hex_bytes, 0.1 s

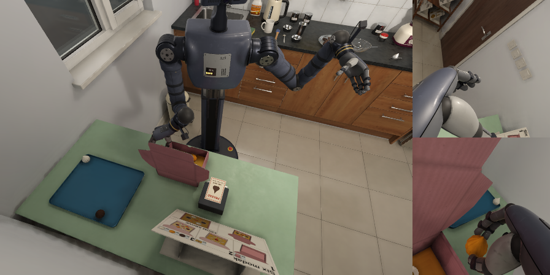R -209 810 527, -18 98 -12, -95 -21 -22, 31, tips 15 23 124, 23 69 125, 6 69 125, -10 42 58, -22 41 52. L 567 468 615, -51 18 -84, -85 -25 46, 96, tips 15 12 123, 21 -106 124, 4 -106 125, -13 -107 122, -28 -104 102. Base. Camera 970, 1 81 59, 100 -2 0

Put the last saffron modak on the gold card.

8C87558A28508C0802D58800800800800800800800800800800800800800800800800800800800800800000800800800800800800800800800800800800800800800800800800
